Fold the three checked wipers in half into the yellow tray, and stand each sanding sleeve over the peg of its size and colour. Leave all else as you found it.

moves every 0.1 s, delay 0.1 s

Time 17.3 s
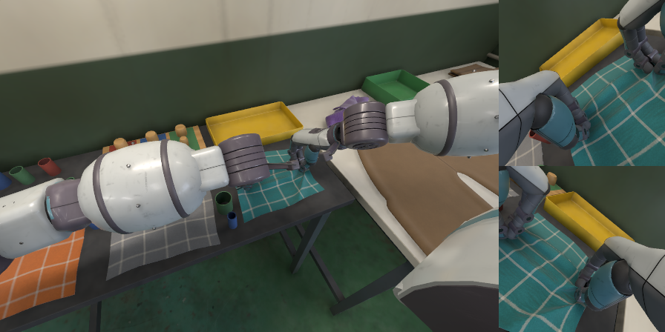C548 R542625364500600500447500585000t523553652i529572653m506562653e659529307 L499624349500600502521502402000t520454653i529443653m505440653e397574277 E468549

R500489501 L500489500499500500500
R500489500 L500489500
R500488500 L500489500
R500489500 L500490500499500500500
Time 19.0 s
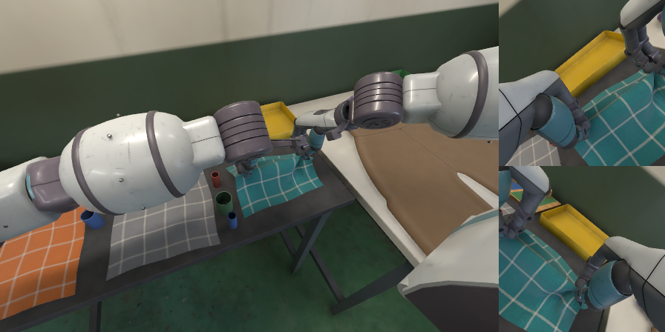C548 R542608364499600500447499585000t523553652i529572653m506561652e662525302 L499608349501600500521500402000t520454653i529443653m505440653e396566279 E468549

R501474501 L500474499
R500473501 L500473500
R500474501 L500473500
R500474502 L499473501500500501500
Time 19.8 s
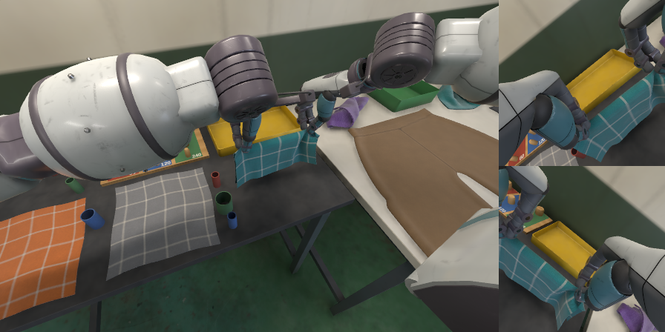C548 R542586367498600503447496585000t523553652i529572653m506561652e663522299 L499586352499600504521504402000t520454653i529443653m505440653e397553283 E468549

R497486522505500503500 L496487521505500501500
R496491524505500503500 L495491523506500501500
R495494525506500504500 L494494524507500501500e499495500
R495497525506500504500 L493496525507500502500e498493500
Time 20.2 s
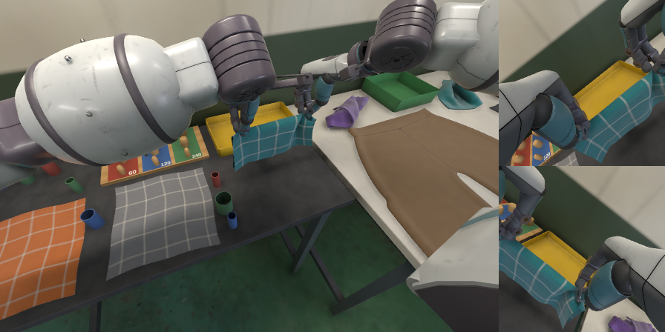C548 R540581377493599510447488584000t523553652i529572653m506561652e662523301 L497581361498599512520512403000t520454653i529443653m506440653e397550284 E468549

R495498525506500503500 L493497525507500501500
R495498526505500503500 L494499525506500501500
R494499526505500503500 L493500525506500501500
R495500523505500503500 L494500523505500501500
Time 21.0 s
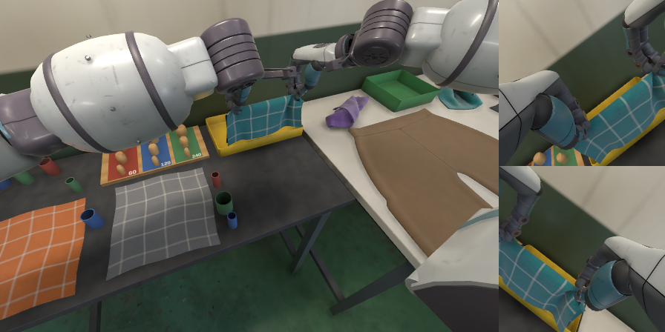C548 R535580396486597521449475582000t523553652i529572653m506561652e658529308 L492580379495597524520525405000t520454653i529443653m506440653e398549285 E468549

R500500502501500500500
hold
hold
hold
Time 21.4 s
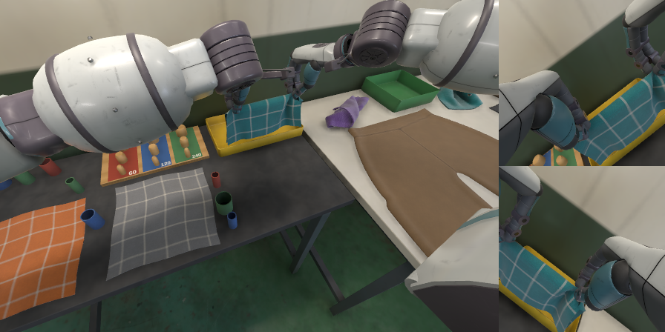C548 R535580396486597522449474582000t523553652i529572653m506561652e658529309 L492580380495597525520525405000t520454653i529443653m506440653e398549285 E468549

L499500500
hold
R500500500
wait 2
R499500504501500501500 L499500504501500500500
R498500509502500501500 L497500509502500501500
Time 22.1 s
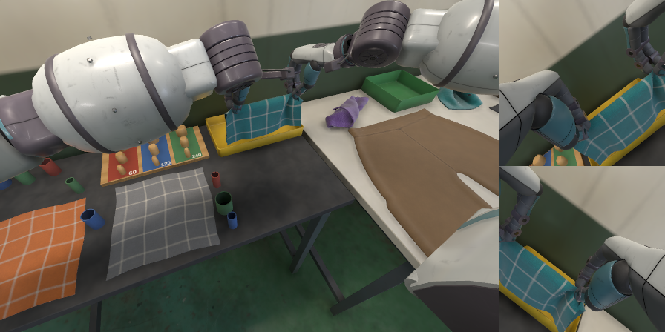C548 R535580396486597522449474582000t523553652i529572653m506561652e658529309 L492580380495597525520526405000t520454653i529443653m506440653e398549285 E468549

R496501514503500502500 L496501514503500501500
R495501518504500502500 L495501518504500501500
R495501520504500502500 L494501520505499501500
R494501522504500503500 L494501521506500501500e501501501
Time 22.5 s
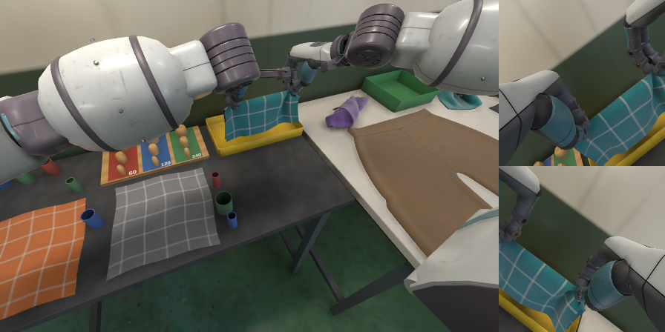C548 R533580403483595526449469580000t523553652i529572653m506561652e656532312 L490580387494595529519530407000t520454653i529443653m506440653e399550285 E468549

R494501522505500503500 L493502522506500501500e500502500
R494502522505500503500 L492501522506500501500e502502501
R493501522505501503500 L492501522506500501500e502503501
R493502521506501503500 L492502522506500501500e502503501
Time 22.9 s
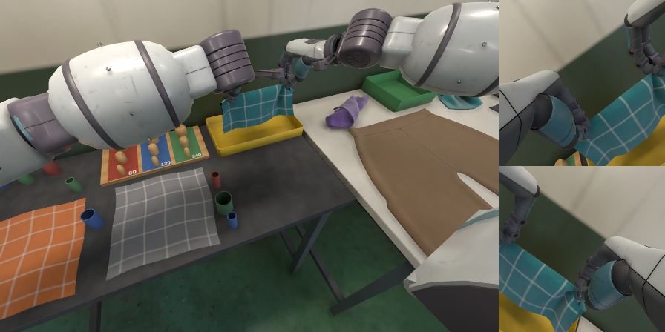C548 R530580413479593532451462578000t523553652i529572653m506561652e653536316 L487580396492593537519538409000t520454653i529443653m506440653e400551286 E468549

R493502521506500503500 L492503522507500501500e501504500
R493502521505500503500 L492502522507500501500
R492503522505500503500 L491503521506500501500
R492505522505500503500 L491505521505500501500
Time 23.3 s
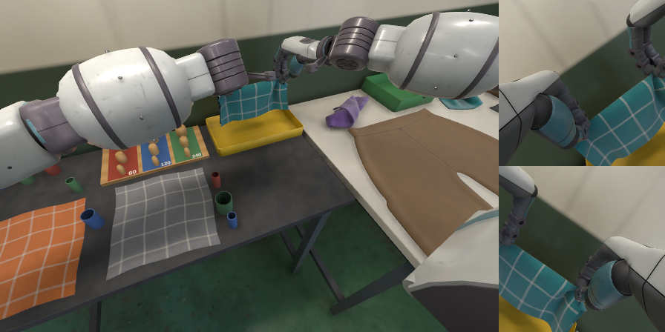C548 R527581422476589538453455576000t523553652i529572653m506561652e650540321 L484581406490589545518546413000t520454653i529443653m506440653e401553286 E468549

R492507521504500503500 L492507521505500501500e503506501
R493509520504500502500e491508510 L492510521505500500500e504506501
R494513517504500502500 L493513518505500500500
R494515515504500503500 L494516515504500501500
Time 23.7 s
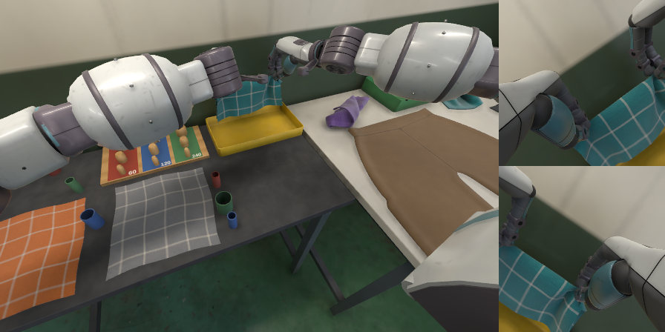C548 R523584431472586543454449573000t523553652i529572653m506561652e645545325 L480585415490586550518551416000t520454653i529443653m506440653e403556287 E468549

R496519510 L496518510503500501500
R498517506 L497517507
R499514503 L499514503
R499510500501500500500 L499510501e500504499
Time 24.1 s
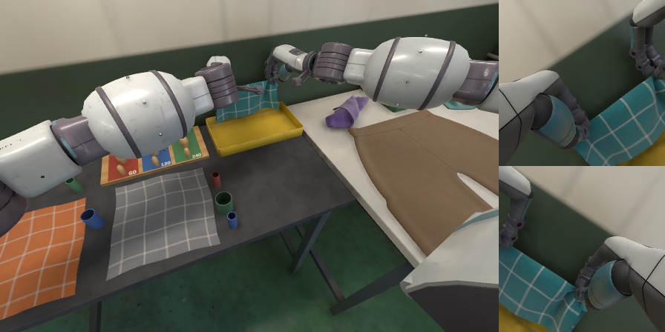C548 R522592435471584545455446571000t523553652i529572653m506561652e643549327 L478592419489584553517554418000t520454653i529443653m506440653e405561287 E468549

R500505500 L500507499
hold
L500500500
hold
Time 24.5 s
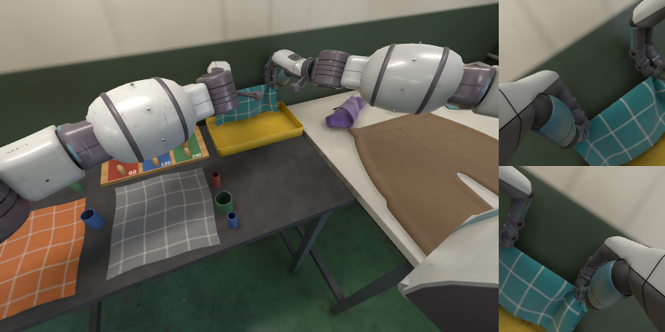C548 R521594435471584546455445571000t523553652i529572653m506561652e643549327 L478594419489584553517554418000t520454653i528443653m506440653e405561287 E468549

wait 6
R501503498499500499500 L500503498
R502506496 L501506496499500499500
R502508495498500499500 L502508495497500499500
R503509493497500498500 L503508494496500500500
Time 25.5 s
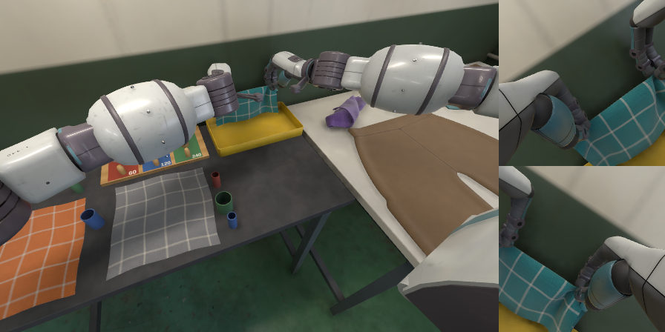C548 R522596434472585545455447572000t523553652i529572653m506561652e644549326 L479596418490585551518553417000t520454653i529443653m506440653e404562286 E468549

R503508491496500498500 L504509491496500500500
R504508490496500498500 L504509490495500499500
R504508490496500497500 L504508489495500499500e498499499
R504509489496500497500 L504508489495500499500e498497500
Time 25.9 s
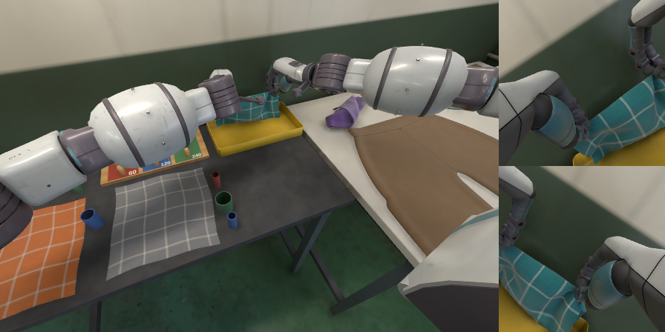C548 R524600430475588540453453575000t523553652i529572653m506561652e645548325 L481600413490588546518547414000t520454653i529443653m506440653e404563286 E468549

R504509489495500497500 L504508489495500499500
R505509489495500497500 L504508490494500499500
R505508490495500497500 L504508490494500499500
R504509490495500497500 L504509490494500499500
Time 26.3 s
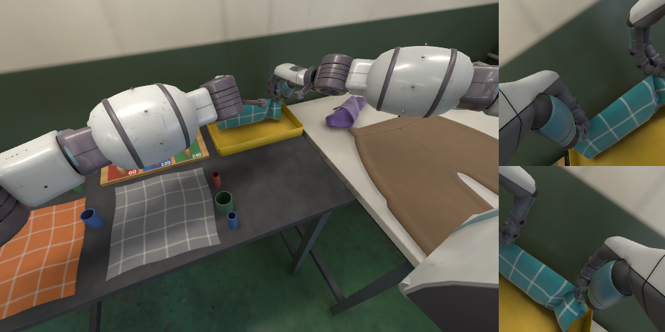C548 R526603425479592534451460578000t523553652i529572653m506561652e646546324 L482603409492592539519540410000t520454653i529443653m506440653e404563286 E468549

R503509490495500497500 L504509490494500499500
R504509490495500497500 L504509490494500499500
R504509490495500497500 L504509490494500499500
R504509490495500497500 L504509490494500499500e501498501
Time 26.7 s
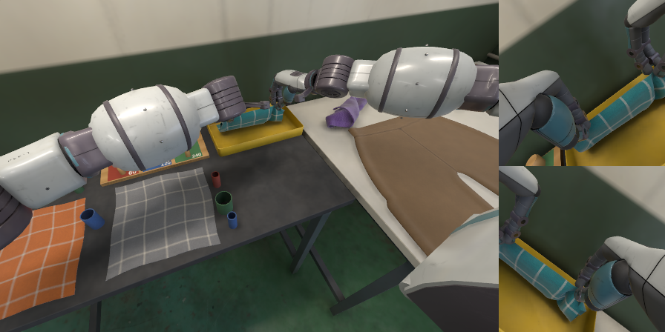C548 R528608420483595527450468580000t523553652i529572653m506561652e647546324 L484607404494595531519532407000t520454653i529443653m506440653e404564285 E468549

R504509490495500497500 L504509490494500499500
R504509490495500497500 L504509490495500499500
R504510490495500497500 L504510490495500499500
R504510490495500497500 L504510490495500499500
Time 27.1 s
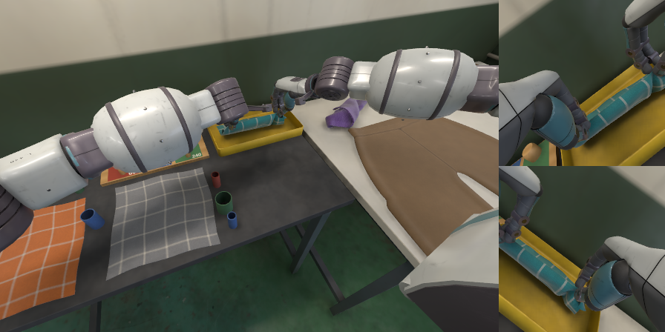C548 R529612415487597520449476582000t523553652i529572653m506561652e647545323 L486612399495597524520524405000t520454653i529443653m506440653e404564285 E468549

R504510490495500497500 L504510490494500499500
R504510491495500497500 L504510491494500499500
R503509492496500497500 L503509492495500499500
R503508493496500497500 L502509493495500499500
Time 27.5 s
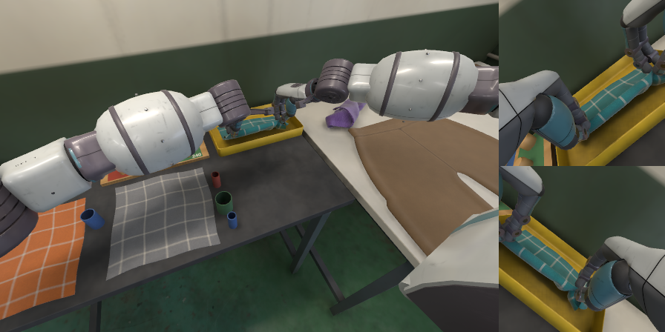C548 R531616411491599514448483584000t523553652i529572653m506561652e647545323 L488616395497599516520516403000t520454653i529443653m506440653e405566285 E468549

R502507495497500498500 L501507495
R501505497497500499500 L501505496497500500500e501498501
R501503498 Le500496501
hold
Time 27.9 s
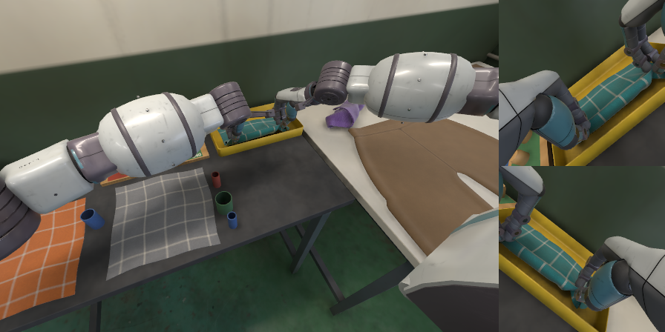C548 R532619409493599510448488584000t523553652i529572653m506561652e647546324 L489619393497599512520512403000t520454653i529443653m506440653e405566286 E468549

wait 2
R500499500t502522490i500486495m500496498 L500499500t505475490i500513494m501505497
R500498500t500508496i500494498m500505500 Lt503488496i501500499m500495500
Rt499490500i500503500m500514501 L500499500t502503500i501486502m500486501
R500499500t499483502i500506501m500514502 L500498500t501510501i501480502m500486501
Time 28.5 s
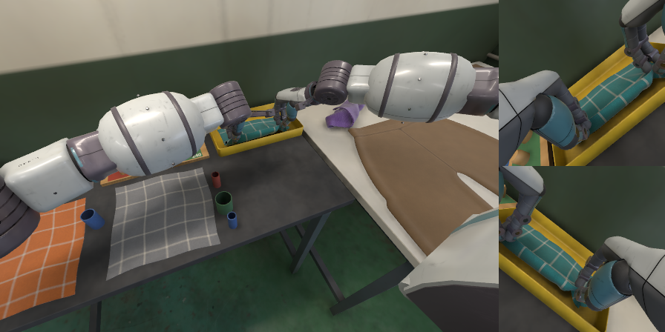C548 R532618409493599510448488584000t522554651i530572654m506562652e647546324 L489618393497599512520512403000t520453652i530441654m506437653e405566286 E468549

R500499500t499482502i500508501m500513502 Li500481501m500485502
R500498500t500490501i500505501 L500499500i500489500m500492501
R500498500m500504501 L500499500
L500498500
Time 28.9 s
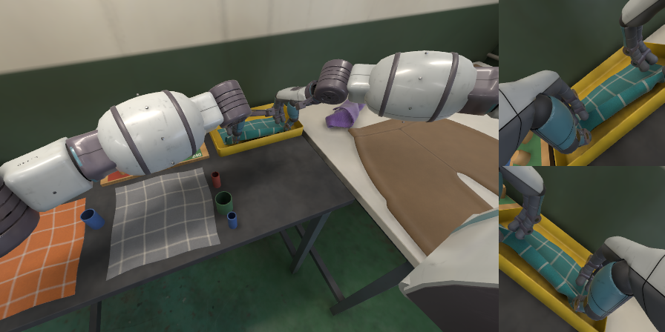C548 R532618409493599510448488584021t521537653i530579654m506578654e647545323 L489618393497599512520512403021t521463653i530421655m506421654e405566286 E468549

hold
hold
hold
R500495500t500496500i500504500m500505500 L500496500t500503500i500497500m500497500
R500491500500500499500t500493500i500508500m500508500 L500491500t500507500i500493500m500494500
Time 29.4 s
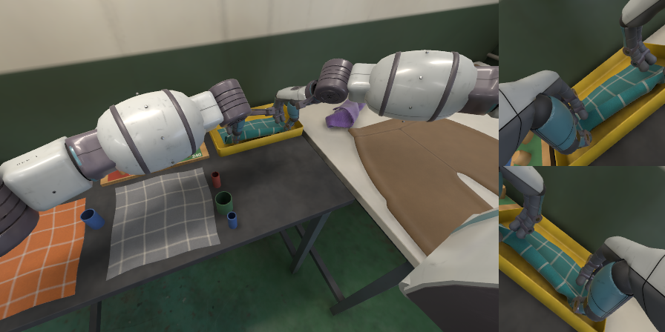C548 R532617409493599510448488584022t522537653i530579654m506579655e647545323 L489617393497599512520512403022t521463653i530421654m506421654e405565286 E468549

R500485500499500499500t500490500i500510500m500511500 L500485500499500499500t500510500i500490500m500491500
R500482500498500499500t500489500i500511500m500511500 L500483500498500499500t500511500i500489500m500489500
R500480500t500491500i500508500m500508500 L500480500498500500500t500509500i500491500m500490500e500487504
R501481498499500499500i500505500 L501480498498500500500e500486504
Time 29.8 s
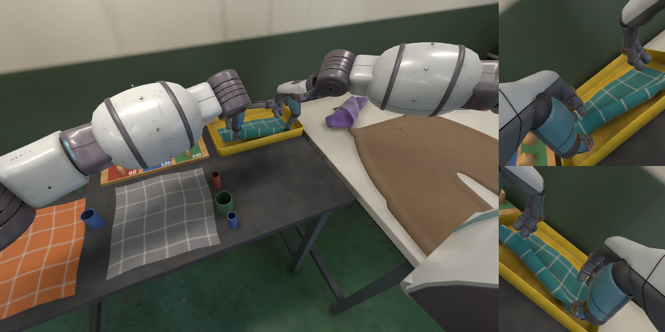C548 R532611409494599508447490584045t521526653i530591654m506591655e647544323 L489611393498599510520510403044t521474653i530410654m506410654e405562287 E468549

R502481496498500499500 L502480496498500500500e500488503
R502481495498500499500 L502482495498500500500e500490502
R501486496 L502486496e500492502
R500491497499500499500 L501490497499500500500e499493501
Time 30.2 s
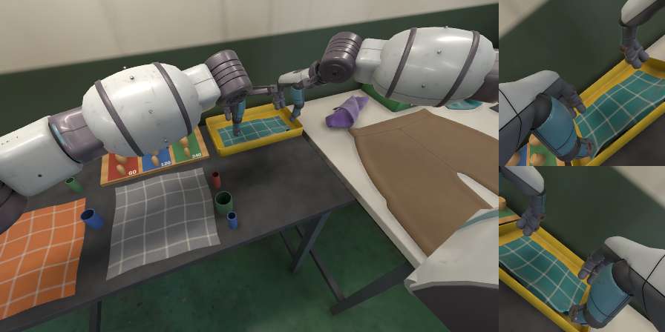C548 R533603408495600506447492585052t521522653i530594655m506594655e648542323 L489603391498600508520508402052t521478653i530406654m505405654e405557288 E468549

R500496498
R500498500
hold
hold
